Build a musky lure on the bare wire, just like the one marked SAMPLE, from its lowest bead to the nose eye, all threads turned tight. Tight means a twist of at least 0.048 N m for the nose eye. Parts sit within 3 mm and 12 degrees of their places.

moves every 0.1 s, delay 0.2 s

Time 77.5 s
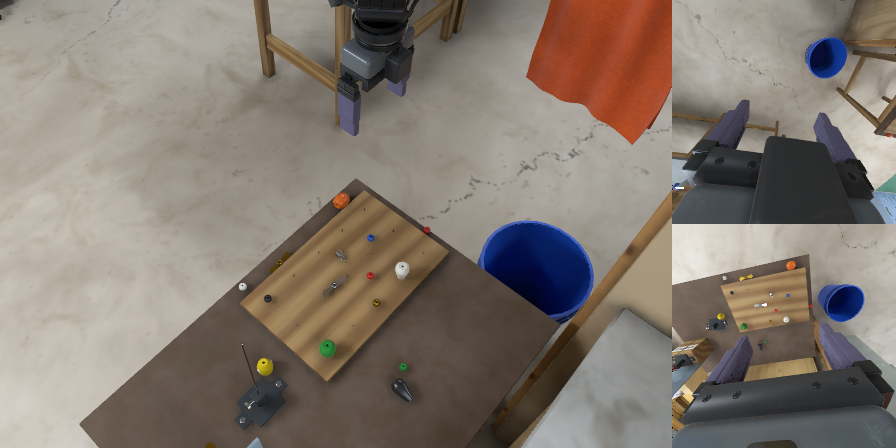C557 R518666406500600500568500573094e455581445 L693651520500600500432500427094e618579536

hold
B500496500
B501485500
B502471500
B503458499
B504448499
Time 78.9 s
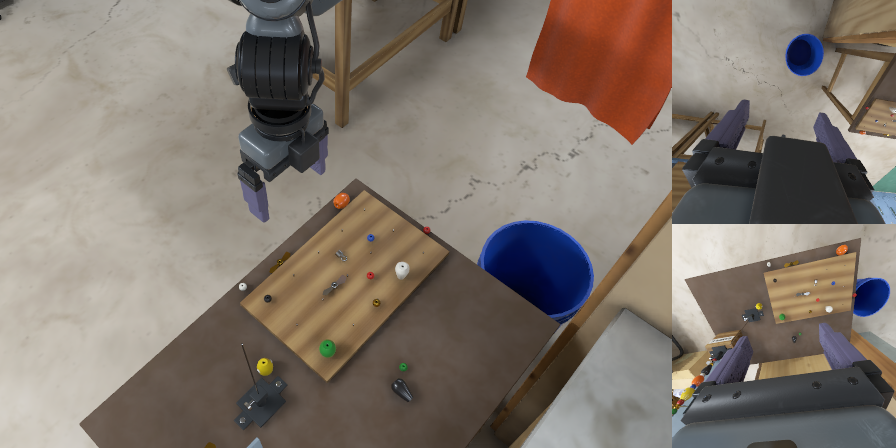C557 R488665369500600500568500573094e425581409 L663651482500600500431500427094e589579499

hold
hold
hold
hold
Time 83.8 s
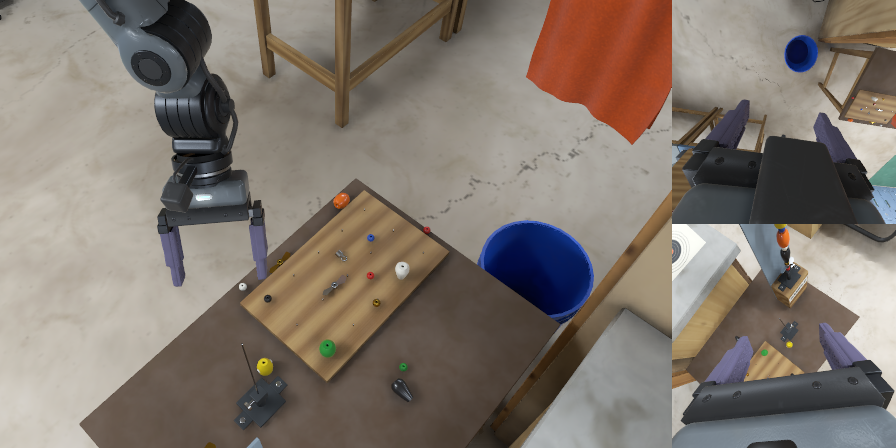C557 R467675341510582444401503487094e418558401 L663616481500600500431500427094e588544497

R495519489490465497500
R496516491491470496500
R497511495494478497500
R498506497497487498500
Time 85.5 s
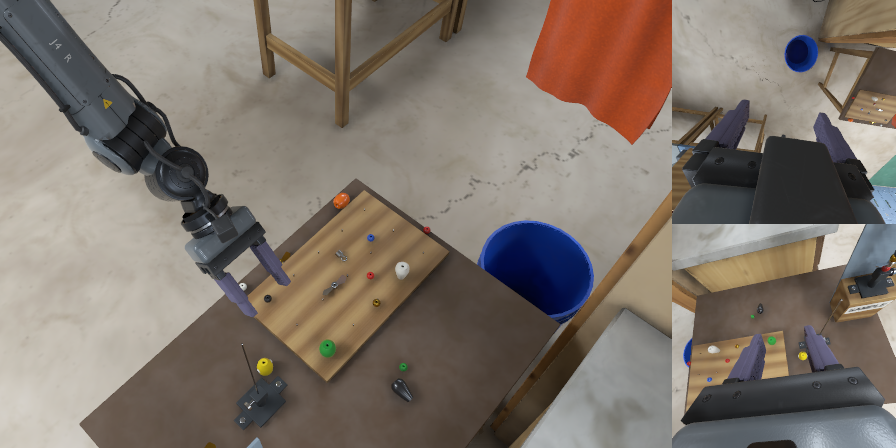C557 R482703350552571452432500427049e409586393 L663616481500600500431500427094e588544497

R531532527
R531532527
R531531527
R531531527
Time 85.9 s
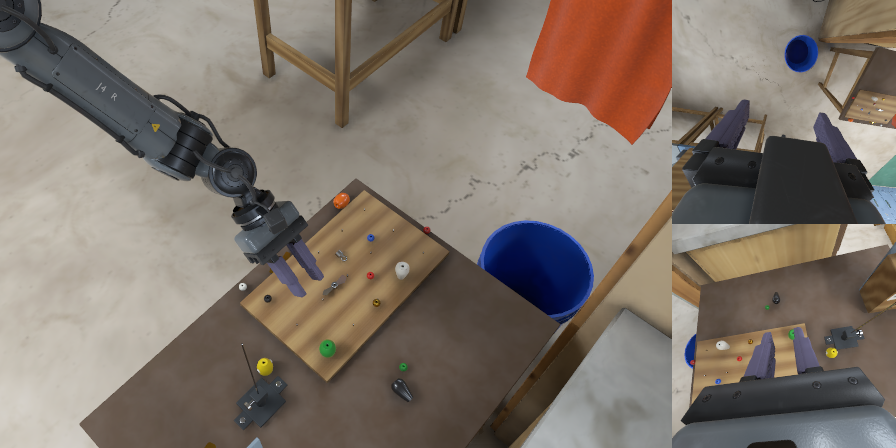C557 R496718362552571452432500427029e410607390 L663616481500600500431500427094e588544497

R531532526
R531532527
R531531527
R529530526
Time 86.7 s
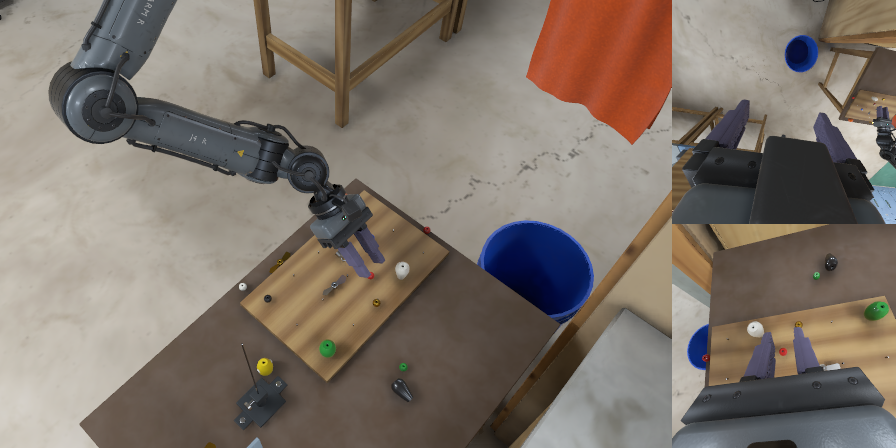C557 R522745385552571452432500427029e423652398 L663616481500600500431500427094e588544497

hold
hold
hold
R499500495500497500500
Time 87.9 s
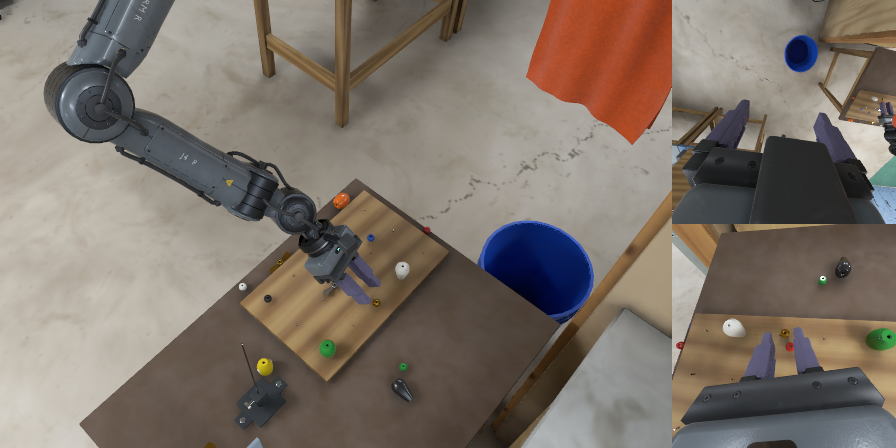C557 R520752374562570465452499412029e424648394 L663616481500600500431500427094e588544497

R500508500
hold
hold
hold
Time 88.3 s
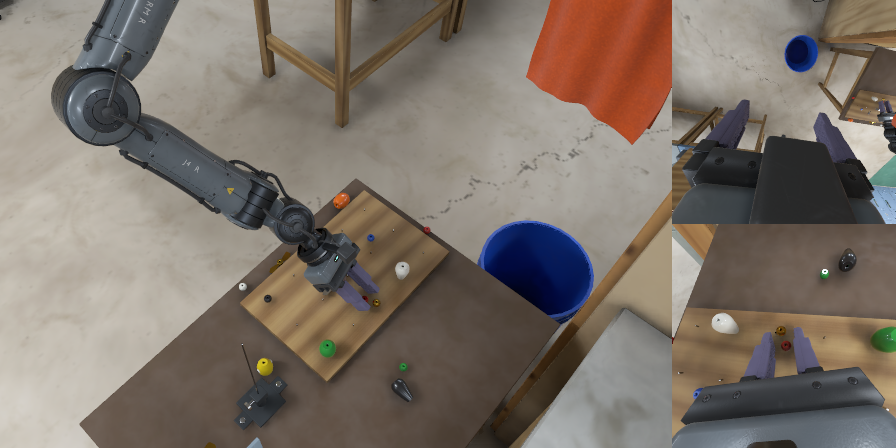C557 R520756374563571467453500412029e425650395 L663616481500600500431500427094e588544497

R500501500500500500481
hold
hold
hold
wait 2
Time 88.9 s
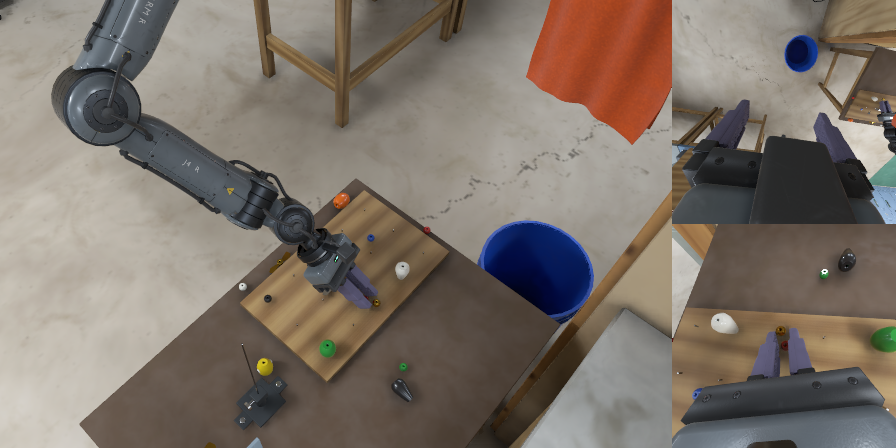C557 R520756374563571467453500412014e425650395 L663616481500600500431500427094e588544497

R500501501500500500495
hold
hold
R500492500
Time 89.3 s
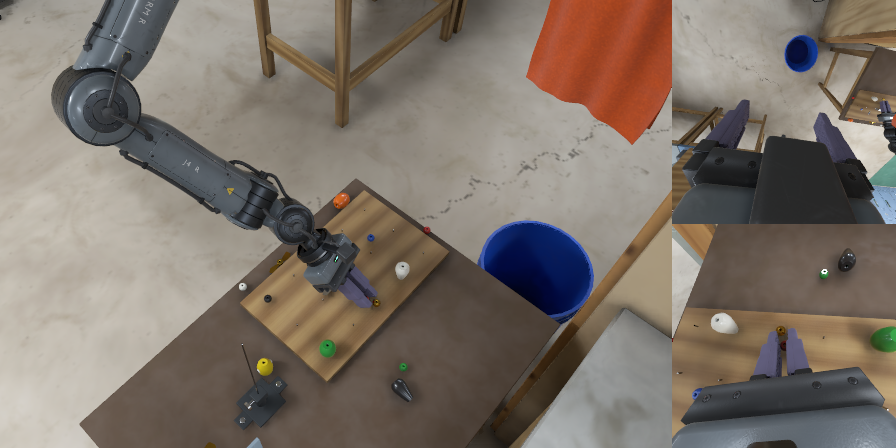C557 R520756374563571467453500412014e425650395 L663616481500600500431500427094e588544497

R498482499
R491474491500502500500 L500500500
R484470485500503500500
R477466480500504500500
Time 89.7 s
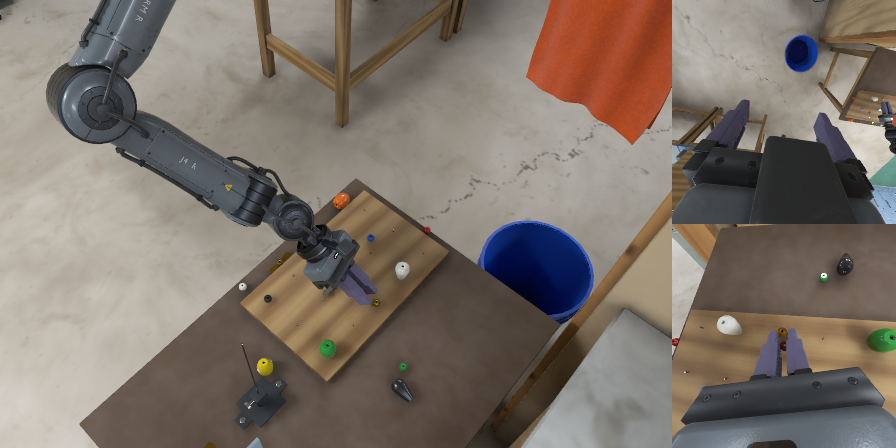C557 R519752374562571467453500412014e423647394 L663616481500600500431500427094e588544497

R474463476500504500500
R472463475500504500500
R472463475500505499500
R472463476500505499500
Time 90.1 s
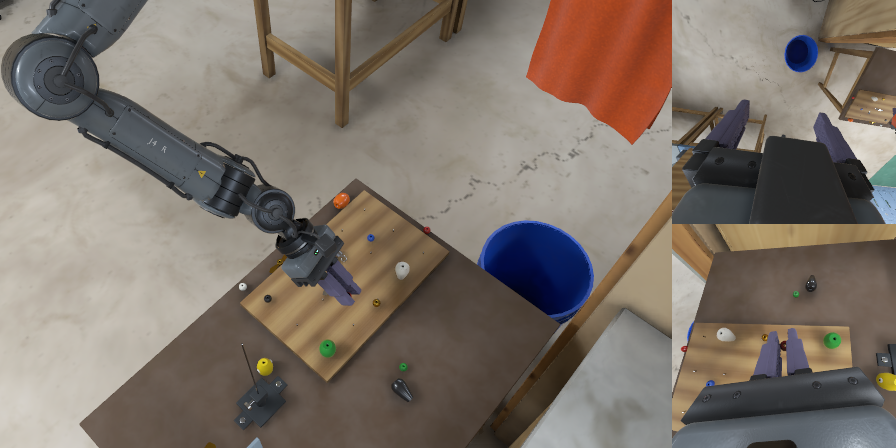C557 R510737366560571463448500415014e416631390 L663616481500600500431500427094e588544497

R473463476500504500500
R473463476500504500500
R472463475500505500500
R472463475500505500500
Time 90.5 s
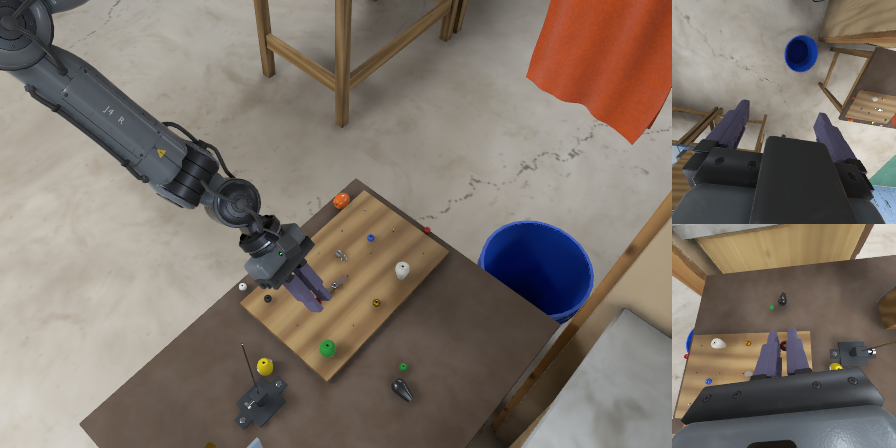C557 R497720355558571459442500418014e410611389 L663616481500600500431500427094e588544497

R473463475500504500500e495459510
R473463476500504500500e495462513
R473465476500505500500
R478474475500504500500
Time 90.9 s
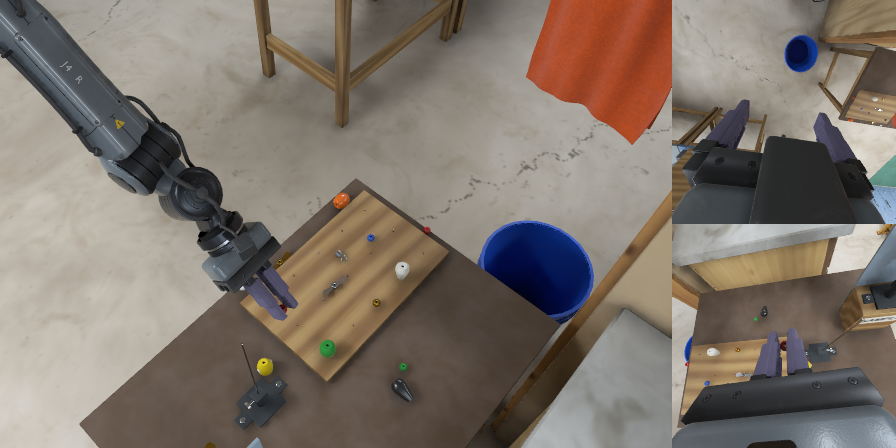C557 R485703344555571455436500423014e408591393 L663616481500600500431500427094e588544497

R485484474500502500500
R492495477500501500500
R496502482
R499504490
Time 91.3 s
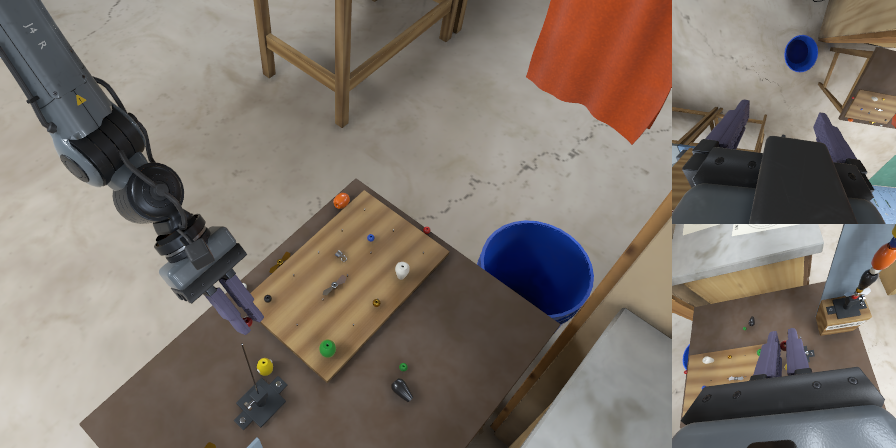C557 R475691332552571452432500426014e407580397 L663616481500600500431500427094e588544497

hold
hold
hold
hold
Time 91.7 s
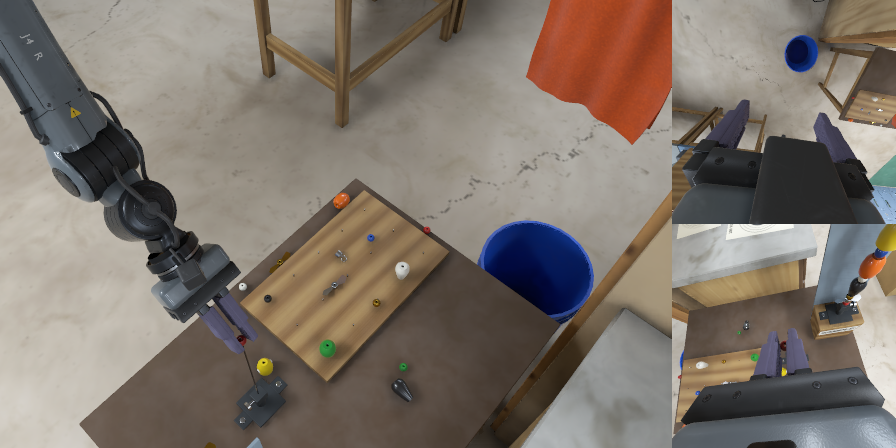C557 R474692327552571452432500427014e407583396 L663616481500600500431500427094e588544497

R500501500
R500503500
R500506500
R500508500
R500511500
R500516500
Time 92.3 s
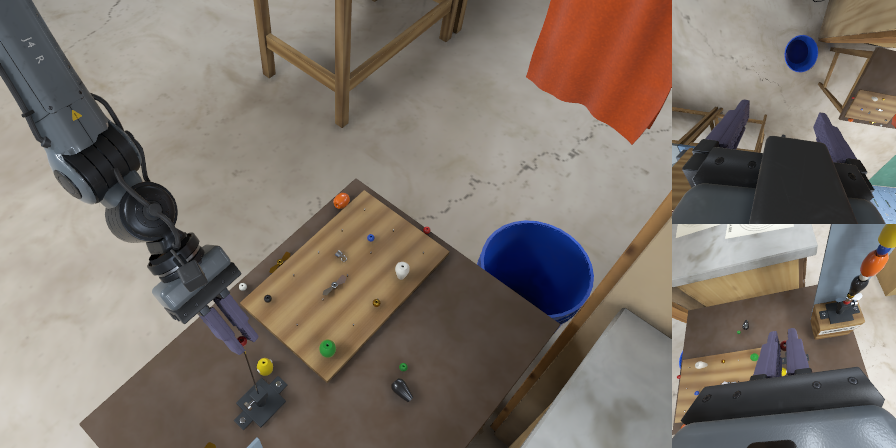C557 R474694327552571452432500427014e408584395 L663616481500600500431500427094e588544497

R500523500
R500529500
R500533500
R500537500
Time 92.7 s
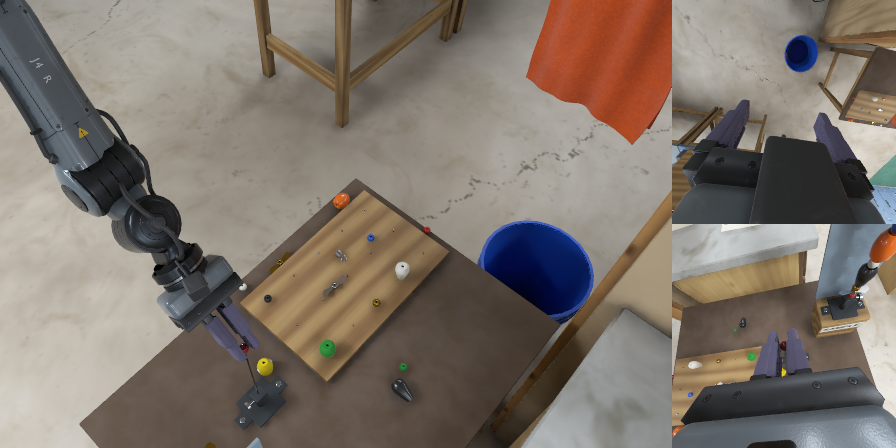C557 R474701327552571452432500427014e408590393 L663616481500600500431500427094e588544497

R500538500
R500537500
R499537500
R500537500
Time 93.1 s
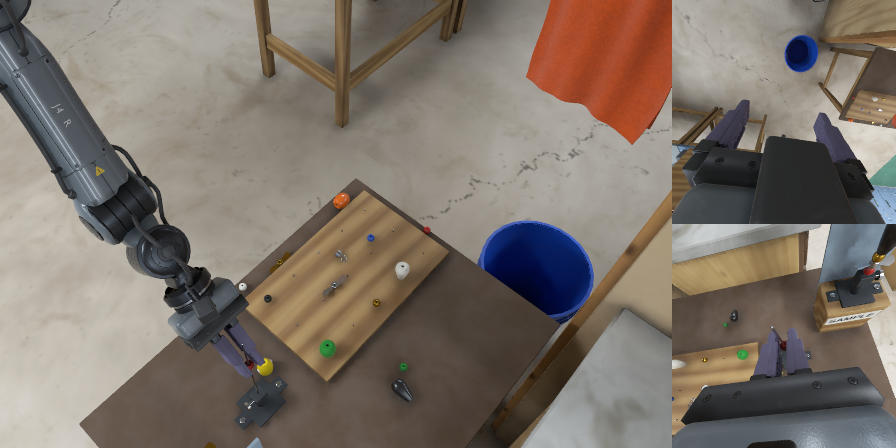C557 R474717327552570452432500427014e409604390 L663616481500600500431500427094e588544497

R500537500
R500536500
R500530500
R499523500
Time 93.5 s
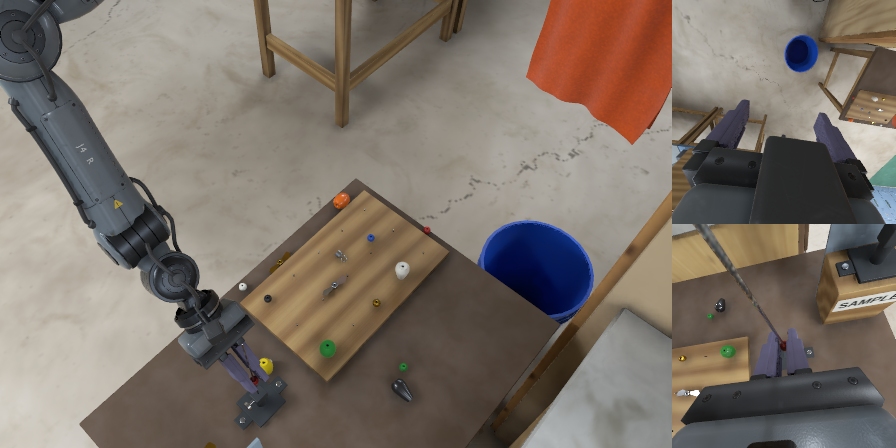C557 R474734327552570452432500427014e412619390 L663616481500600500431500427094e588544497

R499516500
R500510500500500500516
R500505500
hold
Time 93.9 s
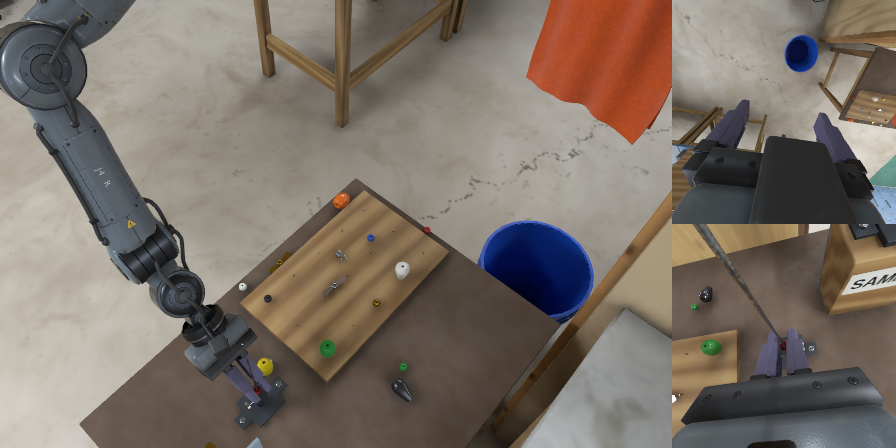C557 R474745327552570452432500427013e415630390 L663616481500600500431500427094e588544497

hold
hold
hold
hold
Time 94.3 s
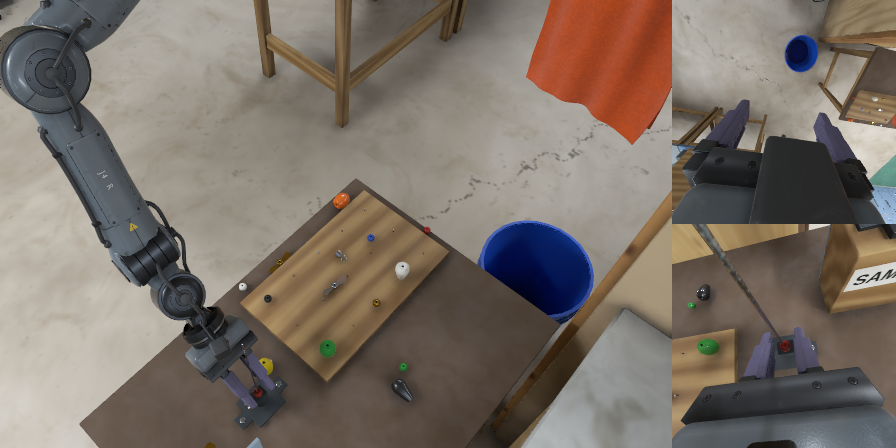C557 R474746327552570452432500427029e415631391 L663616481500600500431500427094e588544497

hold
R494498506
R488496513500499500503
R487496522500495500500
R494496529500489500500
R510497532500481500500
